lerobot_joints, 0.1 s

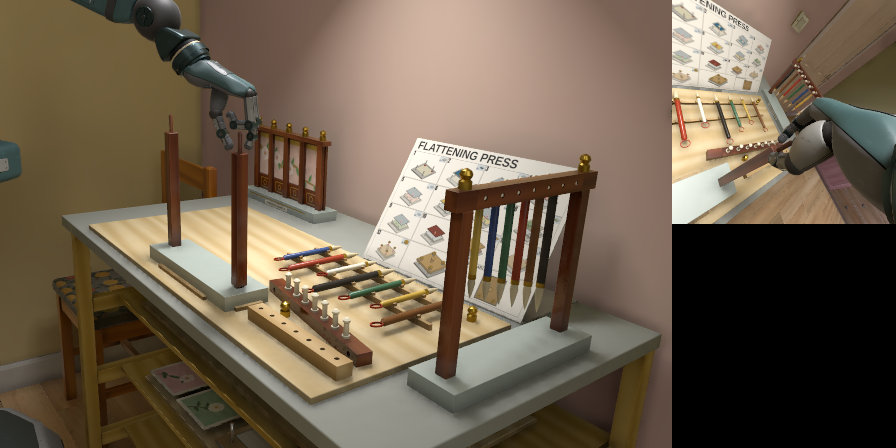R joints -11 36 74 26 0, 760 151 298, 12 2 -99, 97 19 12, 10, tips 15 29 124, 15 64 126, 7 43 74. Torso joints 623. Base. Camera 1394 -695 462, -45 85 -28, 88 48 5
{"j1.pos": -10.9, "j2.pos": 36.4, "j3.pos": 73.7, "j4.pos": 25.7, "j5.pos": 0.0, "grip.pos": 10, "thumb_x.pos": 15.0, "thumb_y.pos": 28.8, "thumb_z.pos": 123.9, "index_x.pos": 15.3, "index_y.pos": 64.2, "index_z.pos": 125.6, "middle_x.pos": 6.6, "middle_y.pos": 43.2, "middle_z.pos": 73.9, "t1.pos": 622.8, "forward.pos": 0.0, "left.pos": 0.0, "turn_left.pos": 0.0}

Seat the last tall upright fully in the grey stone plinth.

{"j1.pos": -10.4, "j2.pos": 38.0, "j3.pos": 71.0, "j4.pos": 27.9, "j5.pos": 0.0, "grip.pos": 11, "thumb_x.pos": 15.0, "thumb_y.pos": 28.5, "thumb_z.pos": 123.8, "index_x.pos": 15.2, "index_y.pos": 64.2, "index_z.pos": 125.5, "middle_x.pos": 6.6, "middle_y.pos": 43.2, "middle_z.pos": 74.3, "t1.pos": 622.8, "forward.pos": 0.1, "left.pos": 0.0, "turn_left.pos": 0.0}
